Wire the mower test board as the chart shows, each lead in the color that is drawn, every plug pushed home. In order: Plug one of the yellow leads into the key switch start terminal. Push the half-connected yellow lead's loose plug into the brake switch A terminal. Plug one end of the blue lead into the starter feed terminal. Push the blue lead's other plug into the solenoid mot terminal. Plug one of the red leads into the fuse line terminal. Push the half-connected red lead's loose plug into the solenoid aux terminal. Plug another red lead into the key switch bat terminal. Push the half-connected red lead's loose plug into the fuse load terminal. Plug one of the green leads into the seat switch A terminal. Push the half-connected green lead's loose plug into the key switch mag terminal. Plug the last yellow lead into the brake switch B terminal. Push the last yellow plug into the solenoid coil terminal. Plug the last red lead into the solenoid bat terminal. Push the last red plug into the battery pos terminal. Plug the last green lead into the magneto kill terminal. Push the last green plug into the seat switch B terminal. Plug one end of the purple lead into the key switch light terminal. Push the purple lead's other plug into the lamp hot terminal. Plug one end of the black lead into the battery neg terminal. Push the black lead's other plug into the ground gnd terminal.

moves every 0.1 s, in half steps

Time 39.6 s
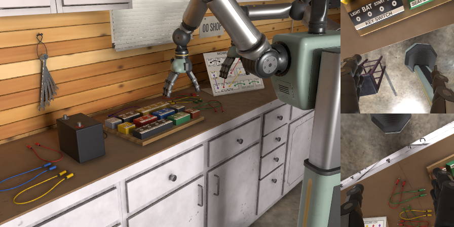C519 R581603687501600500407501462126t500425645i523574647m500574647r477574647e653524678 L507603612501600501593499537126t500576645i523426647m500426647r477426647e528496545

R504498498 L504498498
R504492498 L504492498
R504480498e496484500 L504478498e498482505
R504466498e496466500 L502464499e496464506
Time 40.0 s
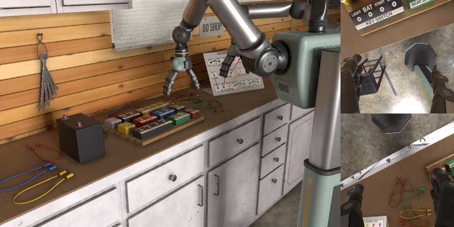C519 R581600687501600500408501462126t500425645i523574647m500574647r477574647e653522678 L507600612501600501593499537126t500576645i523426647m500426647r477426647e528494544

R504460498e496460500 L504460498e494460507
R504468498e496470500 L503470497e496470506
R503484497e496486500 L504484498e496484506
L502494499
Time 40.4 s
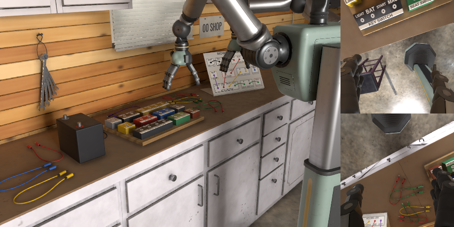C519 R581595686501600500407501462126t500425645i523574647m500574647r477574647e653515678 L508595612501600501593499537126t500576645i523426647m500426647r477426647e528487545

R502498499
hold
hold
R506498498
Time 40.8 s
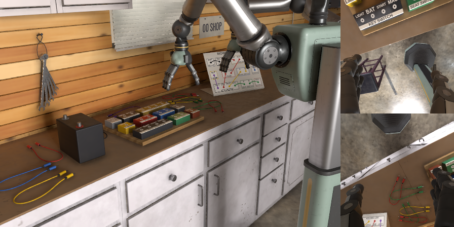C519 R580595687501600500408501462126t500425645i523574647m500574647r477574647e653515678 L507595612501600501593499537126t500576645i523426647m500426647r477426647e528487545

Li500497499r500497499
Li500488494r500488494
Li500486493r500486493
Li500481489r500481489
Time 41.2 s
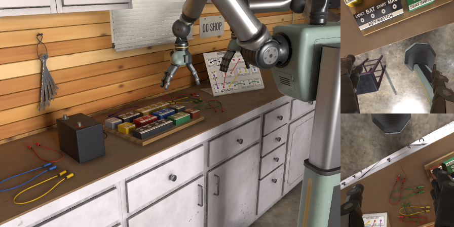C519 R581595687501600500408501462126t500425645i523574647m500574647r477574647e653515678 L507595612501600501593499537126t500576645i523417642m500426647r477417642e528487545

Li500485491r500485491
Li500487491r500487491
Li500491493r500491493
hold
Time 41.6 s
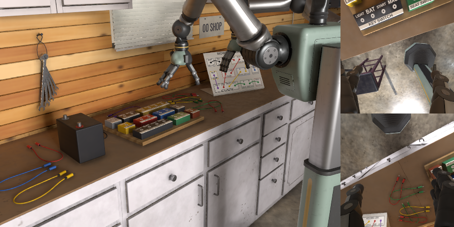C519 R581595687501600500408501462126t500425645i523574647m500574647r477574647e653515678 L507595612501600501593499537126t500576645i523400631m500426647r477400631e528487545

hold
Ri500504499r500504499
Ri500512494r500512494
Ri500518490r500518490
Ri500518490r500518490
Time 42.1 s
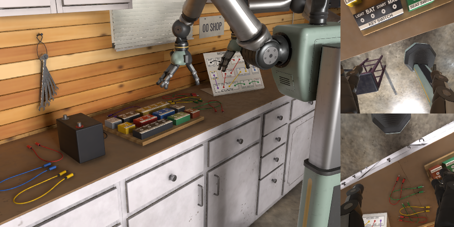C519 R581595687501600500408501462126t500425645i523587640m500574647r477587640e653515678 L507595612501600501593499537126t500576645i523398630m500426647r477398630e528487545

Ri500514491r500514491
Ri500512491r500512491
Ri500505496r500505496
hold
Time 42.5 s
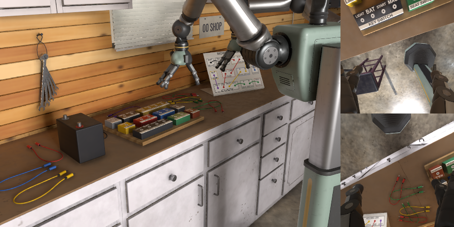C519 R581595687501600500408501462126t500424645i523599632m500574647r477599632e653515678 L507595612501600501593499537126t500576645i523398630m500426647r477398630e528487545

Ri500504496r500504496
hold
Ri500503497r500503497 L501498497502496499500
Ri500503498r500503498 L498498494506490498500
L497498493507486495500
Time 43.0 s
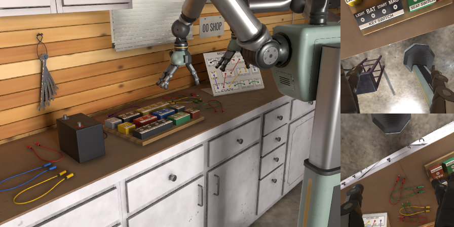C519 R581595687501600500408501462126t500424645i523600632m500574647r477600632e653515678 L507595611502600502591497541126t500576645i523398630m500426647r477398630e528488543

Ri500503497r500503497 L494498491508482493500
L492502490511476489500
Ri500501499r500501499 L491504489513472488500
L491506489514468486500
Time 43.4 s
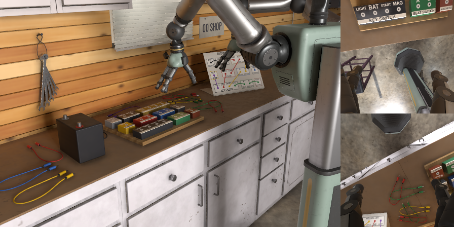C519 R581595687501600500408501462126t500424645i523602629m500574647r477602629e653515678 L505596610508599511583487555126t500576645i523398630m500426647r477398630e525494535

L494510491514466481500
L496514495515464479500
L497518499516464476500e479558453
L503522501517464472500e475568454
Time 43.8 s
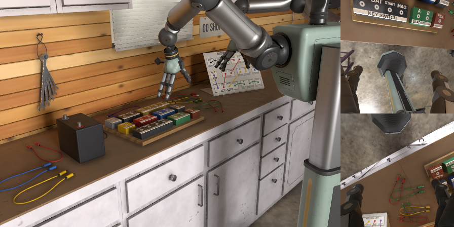C519 R581595687501600500408501462126t500424645i523603629m500574647r477603629e653515678 L503599609519595526562468572126t500576645i523398630m500426647r477398630e522504524

L507526508515464468500e473574459
L511528515512466467500e472574468
L517530521511468463500e469580478
L524530527508472462500e469582482
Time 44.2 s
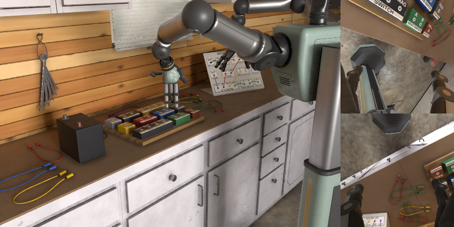C519 R581595686501600500408501462126t500424645i523603629m500574647r477603629e654515678 L505605613535584542530448580126t500576645i523398630m500426647r477398630e516521516

L530530535506476463500e467582494
L533528543506478461500e467580505
L536526546504482462500e469574513
L540522544501486465500e472568520
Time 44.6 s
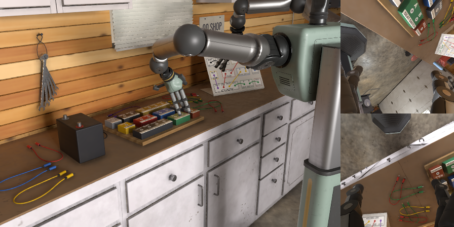C519 R581595687501600500408501462126t500424645i523603629m500574647r477603629e654516678 L512612622550570551500441581126t500576645i523398630m500426647r477398630e510538516

L543518547497488467500e472562531
L543516547496492469500e471552535
L541512548495494472500e473548539
L540510546492496475500e472542542
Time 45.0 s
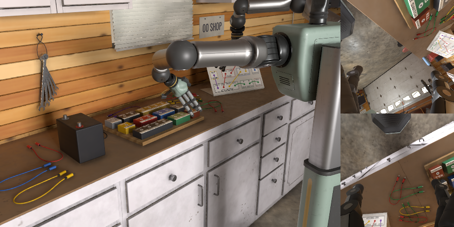C519 R581595687501600500407501462126t500424645i523603629m500574647r477603629e654515678 L521615633562558553480446582126t500576645i523398630m500426647r477398630e504549523

L538506541491498478500e477532544
L537504537492500480500e480522545
L534504529491500484500e484516541
L528502527491500489500e485514538
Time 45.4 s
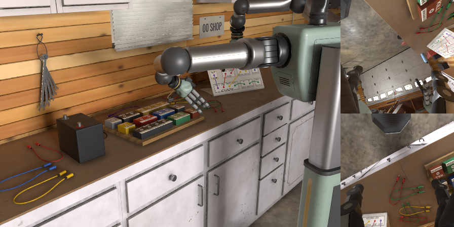C519 R581595687501600500407501462126t500424645i523603629m500574647r477603629e654515678 L529617641570552549472456585126t500576645i523398630m500426647r477398630e499555531

L524498522492500490500
L520500518494500491500
L516500513496500495500
L512498508497500497500
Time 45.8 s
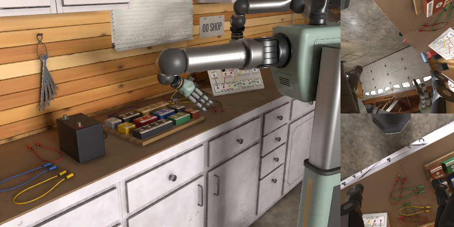C519 R581595687501600500408501462126t500424645i523603629m500574647r477603629e654516678 L533617646573550546470462588126t500576645i523398630m500426647r477398630e497556537

L509498505497500499500
hold
L504498498
L503496497500500500500
hold
L502498499
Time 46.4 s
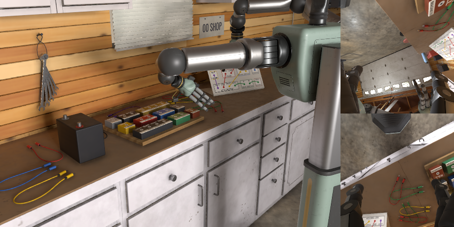C519 R581595687501600500408501462126t500424645i523603629m500574647r477603629e654516678 L534617646574550546470464588126t500576645i523398630m500426647r477398630e497556538

hold
B501501501
B504506508
B509515520
B515525533
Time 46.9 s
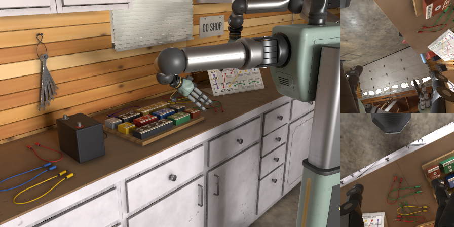C519 R576594686500600500409500459126t500424645i523603629m500574647r477603629e647516678 L529617644572550548468463587126t500576645i523398630m500426647r477398630e495556535

B520534545
B524543555
B527549562
B529553568
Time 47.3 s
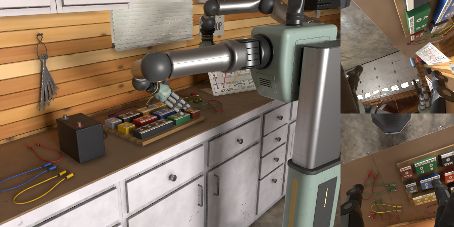C519 R536595676501600500416501445126t500424645i523603629m500574647r477603629e609516680 L497618628564550558454464581126t500576645i523398630m500426647r477398630e482556514

B530557573
B531557574
B531557574
B530555572
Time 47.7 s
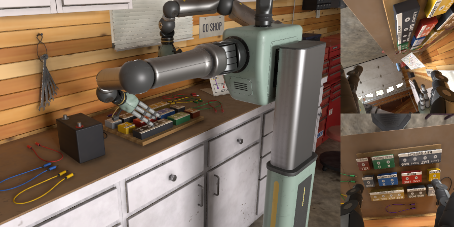C519 R493595655501600500429501430126t500424645i523603629m500574647r477603629e557515672 L464617600551550570439464570126t500576645i523398630m500426647r477398630e470556481

B527550565
B525545559
B521538550
B517529538
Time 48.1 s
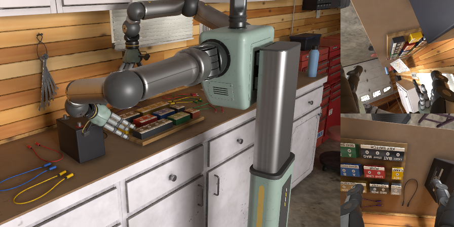C519 R455595626501600500443501418126t500424645i523603629m500574647r477603629e518515658 L437617567537550579426464557126t500576645i523398630m500426647r477398630e467556454

B512520527
B507511515
hold
hold
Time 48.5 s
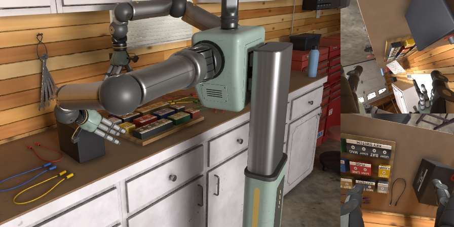C519 R443595615501600501449501414126t500424645i523603629m500574647r477603629e507515653 L429617554531550581423464552126t500576645i523398630m500426647r477398630e466556446

hold
hold
hold
hold
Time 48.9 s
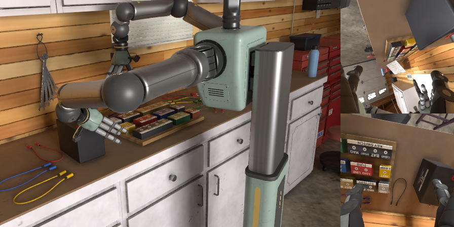C519 R443595615501600500449501414126t500424645i523603629m500574647r477603629e507516652 L430617555531550581423464552126t500576645i523398630m500426647r477398630e466556446

hold
hold
hold
hold
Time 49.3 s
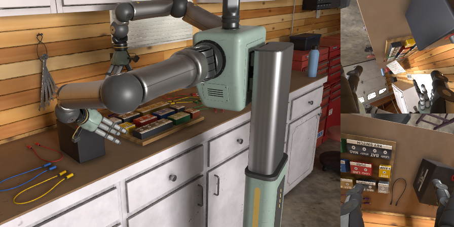C519 R443595615501600500449501414126t500424645i523603629m500574647r477603629e507516652 L430617555531550581423464552126t500576645i523398630m500426647r477398630e466556446

L500502500t500497500m500504500
L495504498497500499500t500493500m500507500
L490508497496500500500t500490500m500510500
L487510499494498500500t500489500m500510500
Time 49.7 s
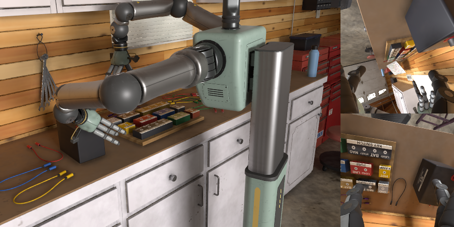C519 R443595615501600500449501414126t500424645i523603629m500574647r477603629e507516652 L428618554531551580423465553118t500569645i523398630m500433647r477398630e465557447

L484516498493498499500t500491500m500510500
L479518496493498499500t500492500m500510500
L477520496491498499500t500494500m500511500
L479520496491498499500t500494499m500511500
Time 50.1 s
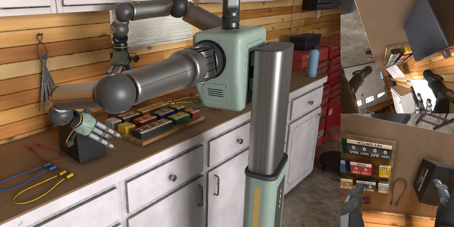C519 R443595615501600500449501414126t500424645i523603629m500574647r477603629e507516652 L423623553531555578421469553096t500559646i523398630m500446647r477398630e461558450

L479518496491498499500t500494499m500511498
L479518496489498500500t500493499m500511494
L477518496489500500500t500492500m500511490
L477518496489498500500t500491500m500511487
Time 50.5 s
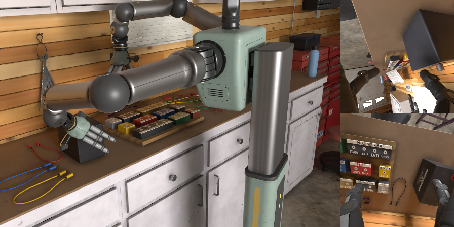C519 R443595615501600500449501414126t500424645i523603629m500574647r477603629e507516652 L418627552530560574421472554077t500553645i523398630m500459643r477398630e457558454

L479520496489498500500t500491496m500510489
L479520496487498501500t500491493m500510493
L477518496487498501500t500491490m500510497
L479518496486498502500t500491488m500510499
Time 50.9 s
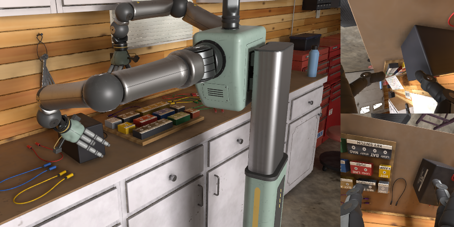C519 R443595615501600500449501414126t500424645i523603629m500574647r477603629e507516652 L412632551529567569420478556050t500541639i523398630m500473631r477398630e452559459

L480518498484498502500t500490489m500505500
L480518498484498502500t500491493m500505500
L479516496482498503500t500492497m500504500
L480516498482500503500t500493500
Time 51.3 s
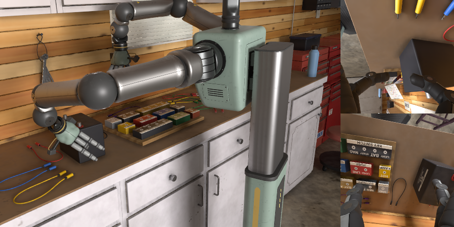C519 R443595615501600500449501414126t500424645i523603629m500574647r477603629e507516652 L406637550527575560419484557032t500530628i523398630m500480630r477398630e448559464

L480516499480500504500t500494501
L481516497480498504500t500494501
L482514499480498504500
L485514500478500505500t500496500
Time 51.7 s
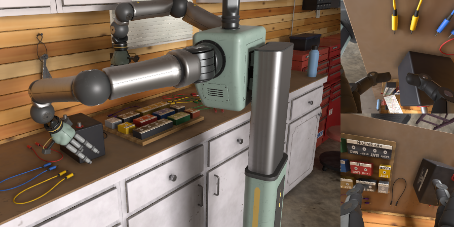C519 R443595615501600500449501414126t500424645i523603629m500574647r477603629e507516652 L402641549525584549419490558024t500523629i523398630m500482630r477398630e443559471

L487512499479500506500t500500499i500499499m500502499r500499499
L487512499479500506500t500497498i500501501m500506498r500501501
L488510498480500504500t500498500i500499499m500500501r500499499
L489510500480500504500t500498499i500499499m500502499r500499499
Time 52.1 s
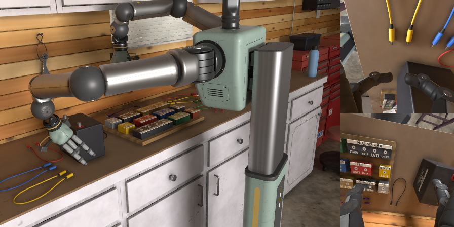C519 R443595615501600500449501414126t500424645i523603629m500574647r477603629e507515652 L398645548522591535420496560018t500521628i523399631m500485629r477399631e439558478

L488510498479498506500t500499500m500497501e481490538
L489508500479500506500i500498498r500498498e481488542
L489508500479500506500m500497501e481492544
L492510501479500506500e481492544
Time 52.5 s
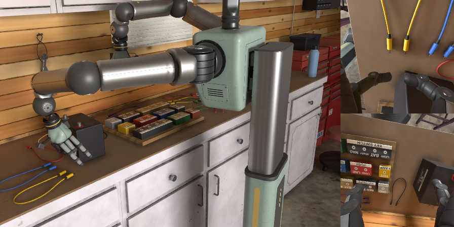C519 R443595615501600500449501414126t500424645i523603629m500574647r477603629e507516652 L395647548518596520420502559020t500520628i523399631m500483630r477399631e435556486

L492508501481500506500e485482547
L491508499481500506500e482478546
L491508499481500508500e487478548
L492508501480500508500e487492548
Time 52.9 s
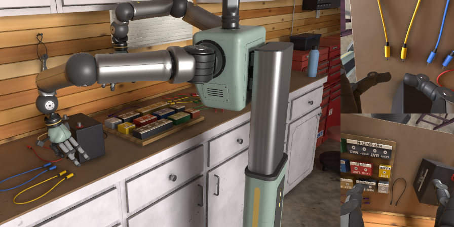C519 R443595615501600500449501414126t500424645i523603629m500574647r477603629e507515652 L392650547514599506419507559020t500520628i523399631m500482630r477399631e432551494

L494506500481500506500e487500547
L496506500484500504500
L496504500489500505500
L500504500493500503500
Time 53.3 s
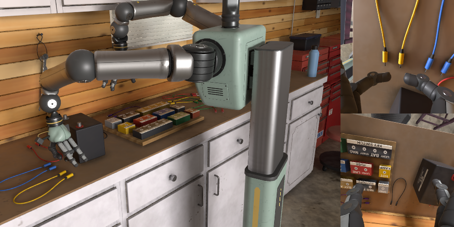C519 R443595615501600500449501414126t500424645i523603629m500574647r477603629e507515652 L390651547510599496419511558020t500520628i523399631m500482630r477399631e431551502

hold
hold
hold
hold
L504496500
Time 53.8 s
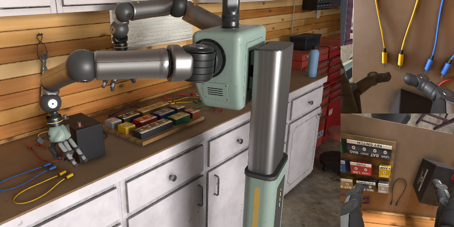C519 R443595615501600500449501414126t500424645i523603629m500574647r477603629e507515652 L389652547509599493419511557020t500520628i523399631m500482630r477399631e431551503

L507494501
hold
hold
hold
Rt500503500m500497500 L502506499
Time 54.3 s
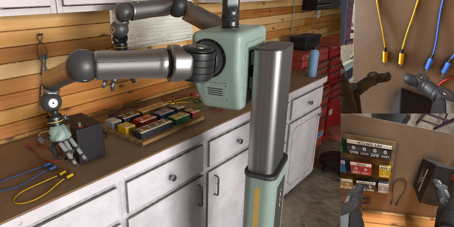C519 R443595615501600500449501414126t500424645i523603629m500574647r477603629e507515652 L390651547509599494419511557020t500520628i523399631m500482630r477399631e431551502

Rt500507500m500494500 L502516499
Rt500509500m500491500 L502528499
Rt500510500m500490500 L500536500
Rt500510500m500489500 L500540500
